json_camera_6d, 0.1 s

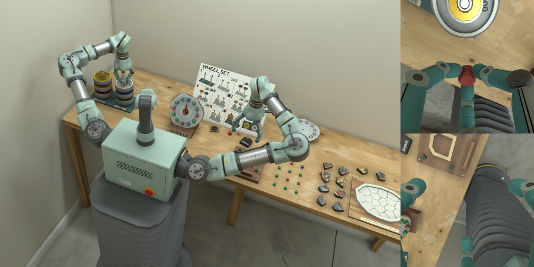R 211 -14 1612, -10 71 70, -50 57 -65, 110, tips 0 -63 147, 54 31 147, -54 31 147. L -396 -271 1924, -9 71 70, 78 -38 50, 16, tips 0 15 146, 14 -8 146, -15 -8 146. Base. Camera 1409, 10 -71 -70
{"right": {"position": [0.211, -0.014, 1.612], "rotation": [0.860, 0.416, -0.296, -0.501, 0.572, -0.650], "gripper": 0.110, "thumb": [0.000, -0.063, 0.147], "index": [0.054, 0.031, 0.147], "middle": [-0.054, 0.031, 0.147]}, "left": {"position": [-0.396, -0.271, 1.924], "rotation": [-0.620, -0.588, 0.519, 0.779, -0.383, 0.497], "gripper": 0.016, "thumb": [0.000, 0.015, 0.146], "index": [0.014, -0.008, 0.146], "middle": [-0.015, -0.008, 0.146]}, "base": [0.000, 0.000, 0.000]}

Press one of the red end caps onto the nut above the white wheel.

{"right": {"position": [0.211, -0.014, 1.612], "rotation": [0.860, 0.416, -0.296, -0.501, 0.572, -0.650], "gripper": 0.110, "thumb": [0.000, -0.064, 0.147], "index": [0.055, 0.032, 0.147], "middle": [-0.055, 0.032, 0.147]}, "left": {"position": [-0.399, -0.313, 1.939], "rotation": [-0.770, -0.500, 0.396, 0.630, -0.501, 0.593], "gripper": 0.002, "thumb": [0.000, 0.009, 0.142], "index": [0.005, -0.004, 0.142], "middle": [-0.005, -0.003, 0.141]}, "base": [0.000, 0.000, 0.000]}
